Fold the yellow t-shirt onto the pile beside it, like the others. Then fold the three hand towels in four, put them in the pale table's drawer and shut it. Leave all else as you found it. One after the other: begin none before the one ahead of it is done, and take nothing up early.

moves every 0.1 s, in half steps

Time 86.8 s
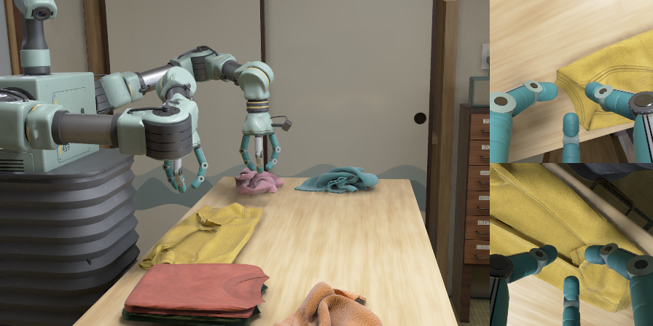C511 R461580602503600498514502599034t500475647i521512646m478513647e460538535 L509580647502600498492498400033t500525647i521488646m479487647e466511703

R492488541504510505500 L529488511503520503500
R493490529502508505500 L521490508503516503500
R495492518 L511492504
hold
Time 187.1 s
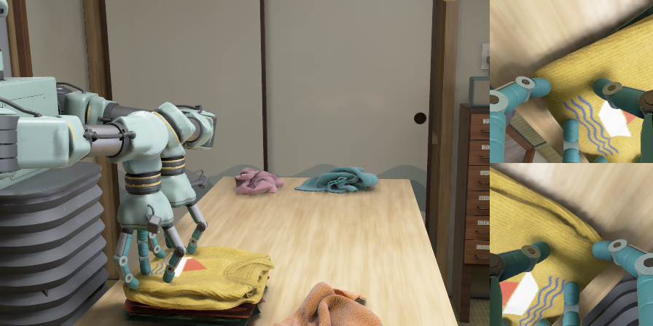C511 R456594492500600500402500519050t500467646i529516647m471517647e415525437 L463594527500600500598500481050t500533647i529484647m472483646e468546596

hold
R496500502
hold
hold
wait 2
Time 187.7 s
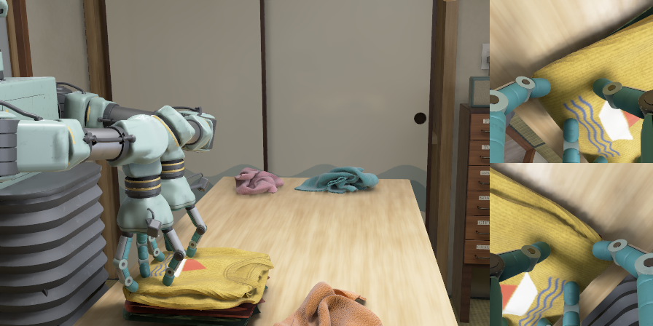C511 R456595492499600500402499519050t500467646i529516647m471517647e415526437 L462596527500600500598500481050t500533647i529484647m472483646e468547596

hold
R500496500
hold
hold
R499498503
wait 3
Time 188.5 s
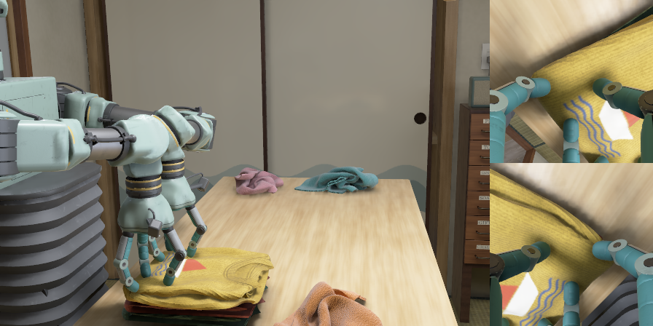C511 R456595492499600500402499519050t500467646i529516647m471517647e415526437 L462596527500600500598500481050t500533647i529484647m472483646e468547596

hold
R497500503 L499500503
R497502503 L499502503
R497504503 L499504503
R498504501 L499504503
R498504501 L499504503
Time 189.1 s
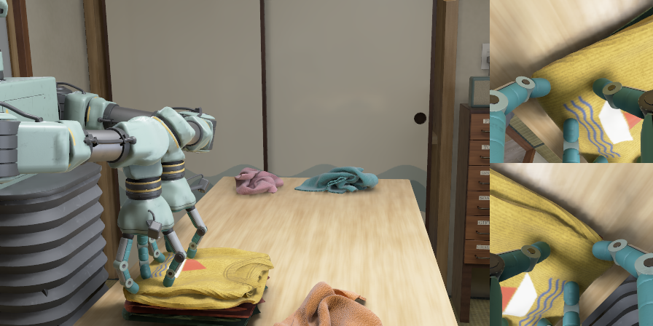C511 R456596492499600500402499519050t500467646i529516647m471517647e415526437 L462596527500600500598500481050t500533647i529484647m472483646e468547596

R498504501 L497504503
R499504503 L497504503
R499504503 L497504503
R499504503
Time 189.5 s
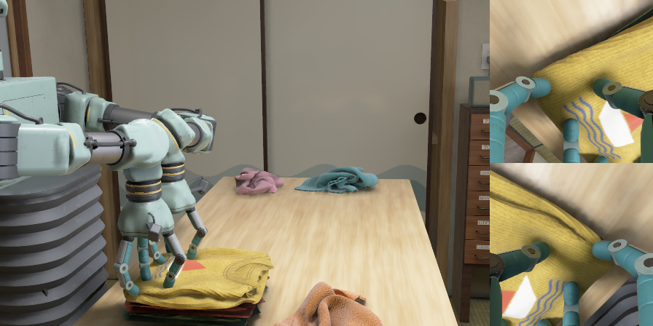C511 R456597492499600500402499519050t500467646i529516647m471517647e415527437 L462597527500600500598500481050t500533647i528484647m472483646e468548597

hold
L498500501
hold
R499500503 L498502501
hold
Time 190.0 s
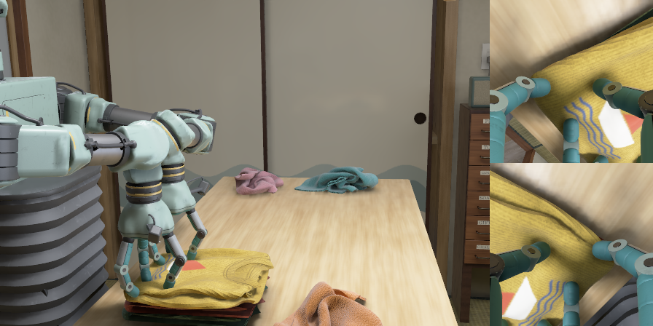C511 R456598492500600500402500519050t500467646i529516647m471517647e415527437 L462598527500600500598500481050t500533647i528484647m472483646e468548597

Lt500499500
R498500501t500499501 L499500503m499500501
hold
hold
Rt500499500
Lm499500500
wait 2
Lt500501500
hold
Li500499500m499500500
R499496503 L497498503
R497484503 L497486503
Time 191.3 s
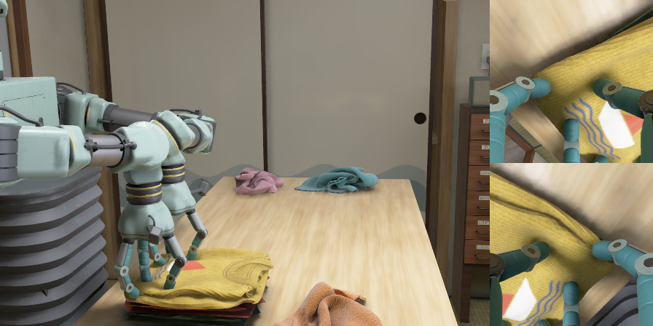C511 R456598492500600500402500519050t500467647i529516647m471517647e415528437 L462598527500600500598500481050t500533646i528483647m471484647e468548597

R497468503m500499500 L497470503i501500500
R497446503 L499448503
R501428502m500500501 L500430504
R506420499m500501500 L507422510m501500500
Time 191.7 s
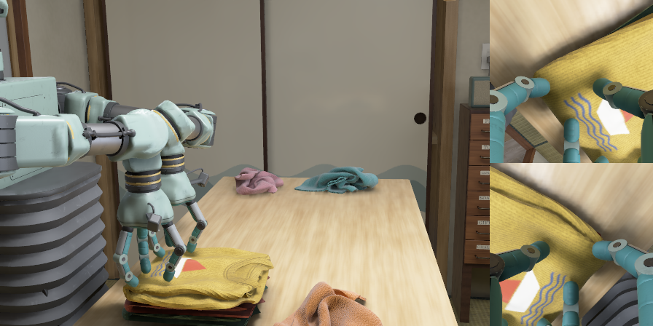C511 R456592492500600500402500519051t500466647i529516647m471516647e414524437 L462592528500600500598500481051t500533646i529483647m471484647e468544597

R516422493t500501500 L515424518
R528428485 L528430529
R544434476 L543434538
R556438468499500498500 L557436549
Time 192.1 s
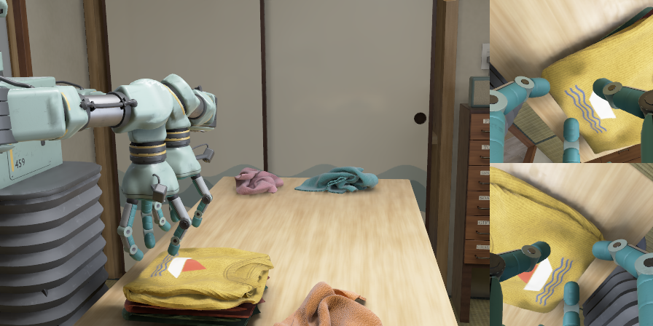C511 R460580490500600500402500519050t500467647i529516647m471517647e414517438 L466580531500600500598500481050t500533646i529483647m472484647e470534600

R566440461 L567440555
R571442457 L572442562
R574442455 L575444563
R572444456 L572444562
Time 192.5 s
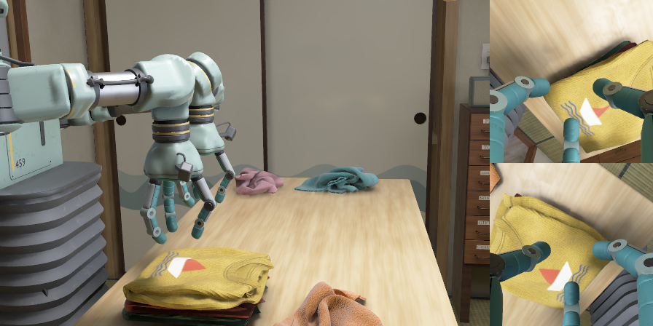C511 R472570483500600500402500519050t500467647i529516647m471517647e415511440 L478571540500600500598500481050t500533646i529483647m472484647e470526608

R566448461 L567448555
R552456470 L551456545e497474528
R535466480 L536468532
R519480489 L519480518
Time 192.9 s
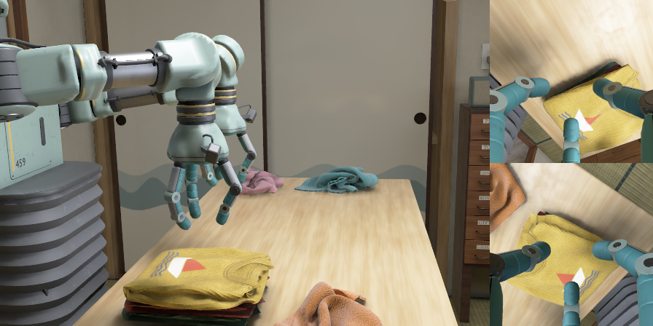C511 R482563477500600500402500519050t500467647i529516647m471517647e418507445 L488563548500600500598500481050t500533646i529483647m472484647e470520614

hold
L500496504
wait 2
R497496503
hold
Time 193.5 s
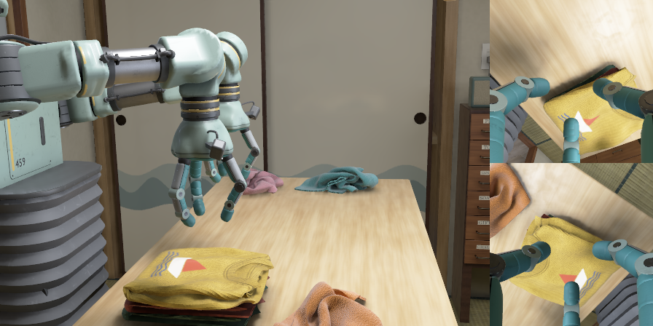C511 R483562476500600500402500519050t500467647i529516647m471517647e419506445 L489562549500600500598500481050t500533646i529483647m472484647e470519614

hold
R495496504
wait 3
Rt500501500i499499500m501499500
R499498503500504500500t500505500i496498500m504497500
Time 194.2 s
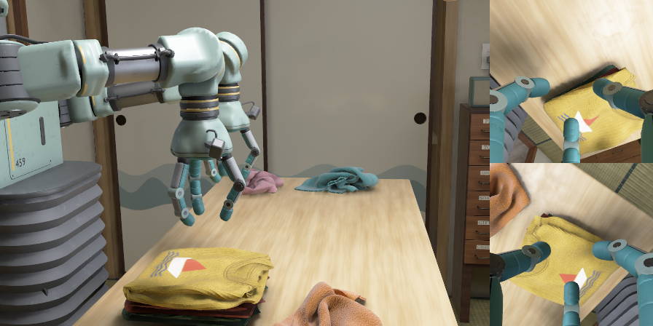C511 R483562476500600500402500519050t500468647i529516647m471517647e419506445 L489562549500600500598500481050t500533646i529483647m472484647e470519614

R501500502500508500500
R503500503500512500500t500504499i495498499m504498499
R505502502500516500500t500508497i489494496m510494496
R510502502500522500500t500499500i499500500m501500500
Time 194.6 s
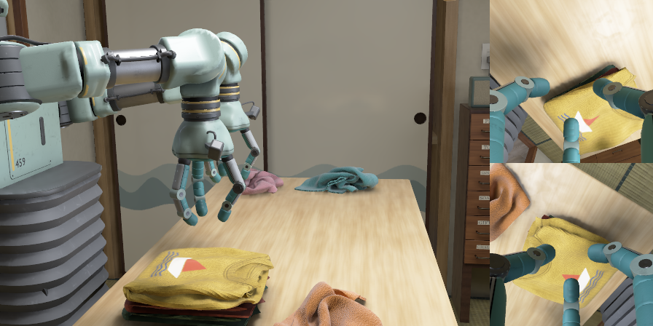C511 R483562476500600500403500523039t500473646i524514646m476514646e419506446 L489562549500600500598500481050t500533646i529483647m472484647e470519614

R510502502500526500500t500498501i502501501
R512504503500530500500
R514504502500534500500m498501501
R516506502500538500500
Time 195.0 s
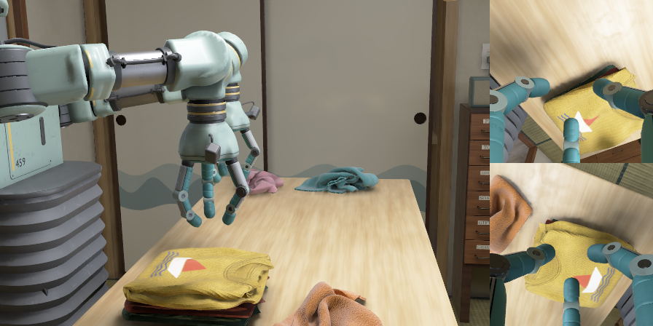C511 R486563476500600500408500540039t500472647i523514646m476514646e421508447 L489562549500600500598500481050t500533646i529483647m472484647e470519614

R516506502500540500500
R516506502499542498500
R516506502499542498500
R516506502499540498500
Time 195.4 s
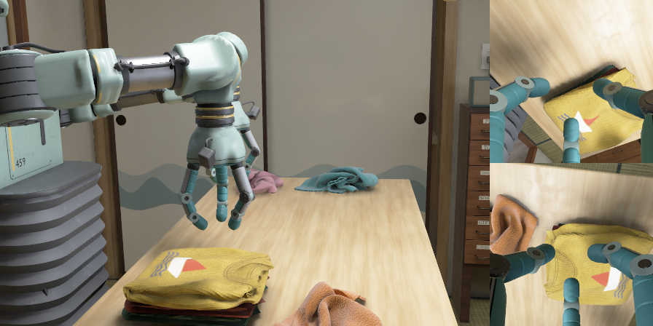C511 R489565476500600500420500560039t500472647i524514646m476514647e423509448 L489562549500600500598500481050t500533646i529483647m472484647e470519614

R516506502500540500500
R517506503500540500500
R516506502500542500500
R517506503500542500500
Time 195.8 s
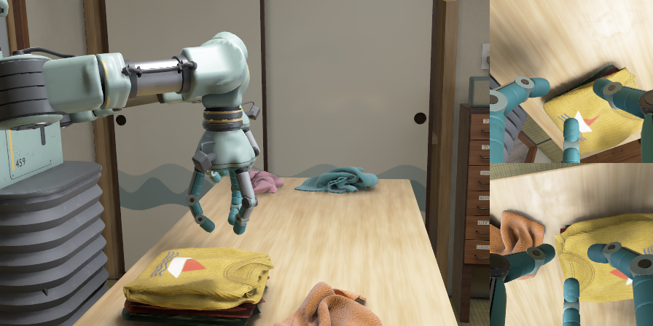C511 R491566476500600500434500575039t500472647i524514646m476514647e425511450 L489562549500600500598500481050t500533646i529483647m472484647e470519614

R516508502500540500500
R516508502500540500500
R516506502500540500500
R516506502500542500500
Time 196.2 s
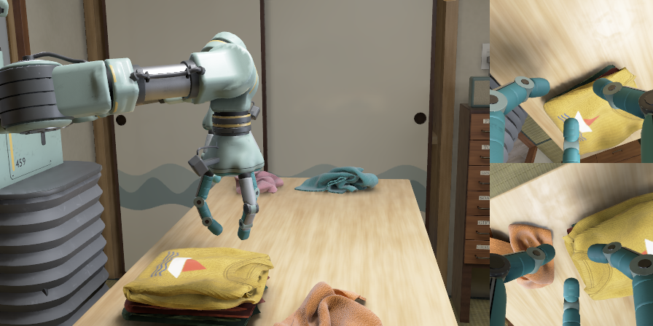C511 R495568476500600500456500590039t500472647i524514646m476514647e428513452 L489562549500600500598500481050t500533646i529483647m472484647e470519614

R517506503500540500500
R516506502500542500500
R516506502500540500500
R516506502500542500500
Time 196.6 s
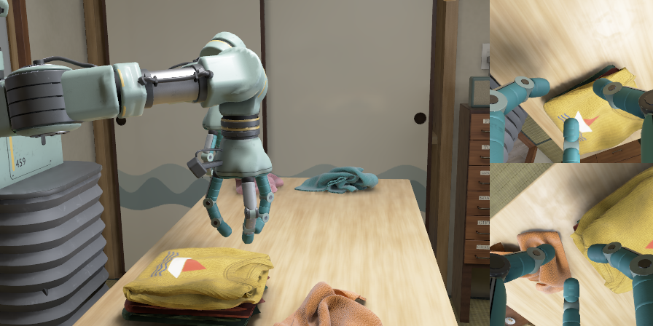C511 R498570476500600500479500598039t500472647i524514646m476514647e430514455 L489562549500600500598500481050t500533646i529483647m472484647e470519614

R516506502500540500500
R516506502500540500500
R516506502499540498500
R516506502499540498500
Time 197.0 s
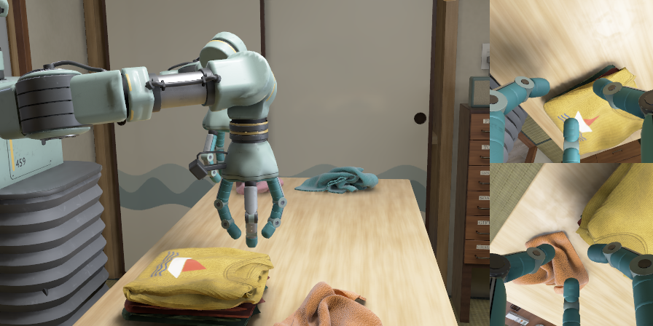C511 R501571476500600501502499600039t500472647i524514646m476514647e433516458 L489562549500600500598500481050t500533646i529483647m472484647e470519614

R516506502499538498500
R513504501500536500500
R512504501500532500500
R508504503500528500500
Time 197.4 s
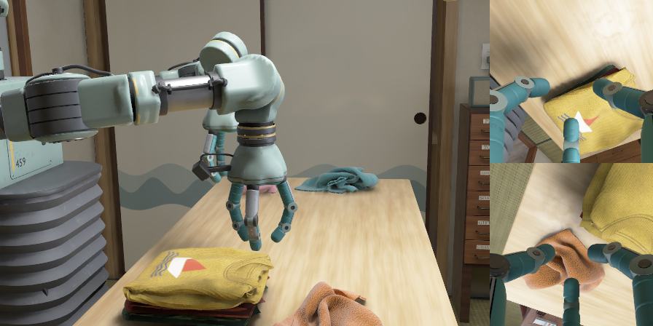C511 R504572475500600500521500598039t500472647i524514646m476514647e435517460 L489562549500600500598500481050t500533646i529483647m472484647e470519614

R508504503500522500500
R505502502500518500500
R503500501500514500500
R501498502
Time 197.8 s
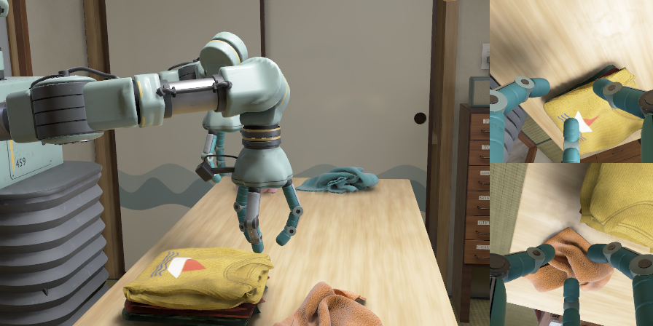C511 R506573475500600501534499594039t500472647i524514646m476514647e436518462 L489562549500600500598500481050t500533646i529483647m472484647e470519614

hold
hold
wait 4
R496498500
hold
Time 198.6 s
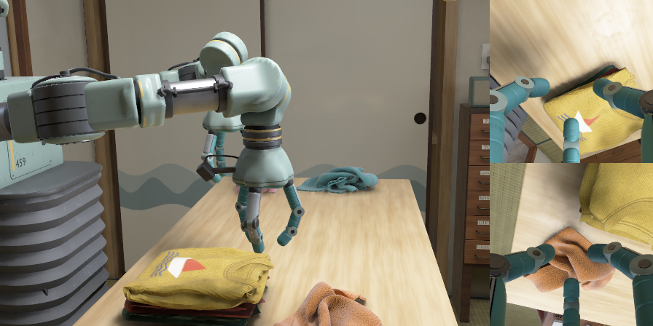C511 R506573475500600501536499593039t500472647i524514646m476514647e436518462 L489562549500600500598500481050t500533646i529483647m472484647e470519614

hold
hold
hold
R497502503498504501500
R499506503498510501500
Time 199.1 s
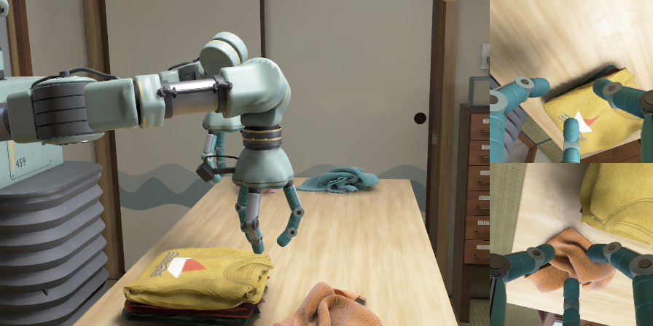C511 R506574475500600500536500593039t500472647i524514646m476514647e436518462 L489562549500600500598500481050t500533646i529483647m472484647e470519614

R502516504498518501500
R505522502500526500500
R508530503500532500500
R510532502499536498500
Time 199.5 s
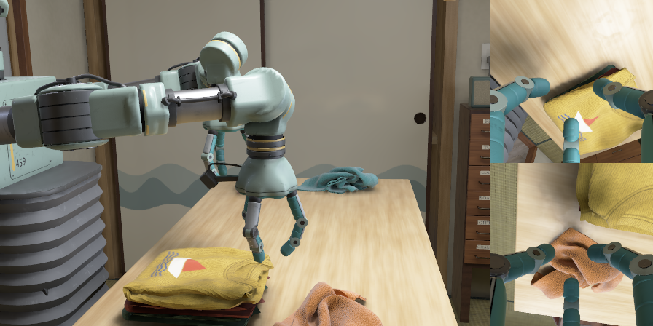C511 R507578475499600500550500587039t500472647i524514646m476514647e437521463 L489562549500600500598500481050t500533646i529483647m472484647e470519614

R510534502499538498500
R510536502499540498500
R508538503500540500500
R507540501500540500500
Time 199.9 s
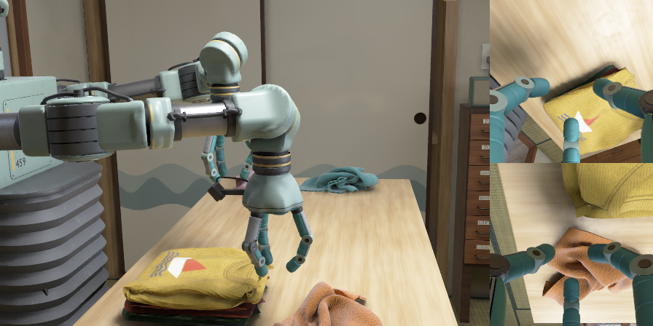C511 R510584475500600500568500573039t500472647i524514646m476514647e439525465 L489562549500600500598500481050t500533646i529483647m472484647e470519614

R503542503500538500500
R501544502499536498500
R499548503499524498500
R498552501
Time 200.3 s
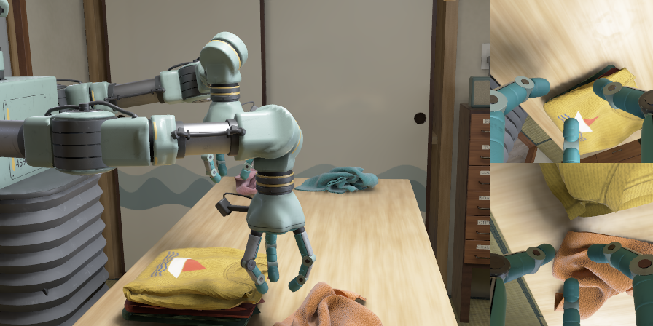C511 R510592475500600500580500559039t500472647i524514646m476514647e440530466 L489562549500600500598500481050t500533646i529483647m472484647e470519614

R496556502500504500500
R496558502
R495556502
R496550502
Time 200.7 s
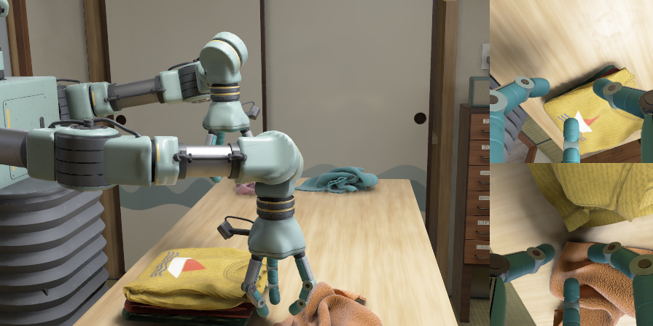C511 R510602475500600500581500559039t500472647i524514646m476514647e440536467 L489562549500600500598500481050t500533646i529483647m472484647e470519614

R496540502
R496528502
R495516502
hold
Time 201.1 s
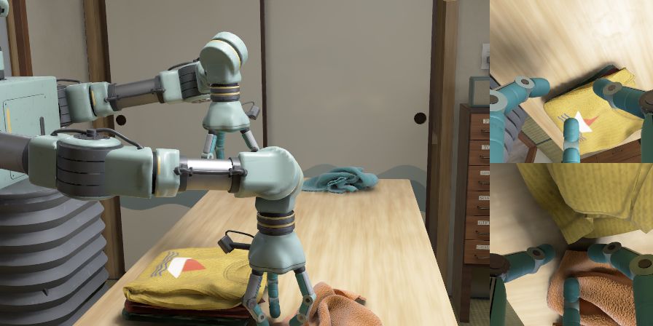C511 R511607475500600500581500559039t500472647i524514646m476514647e440540468 L489562549500600500598500481050t500533646i529483647m472484647e470519614

hold
hold
R496498502499500498500
R496504502497500493500
R495510502494500487500
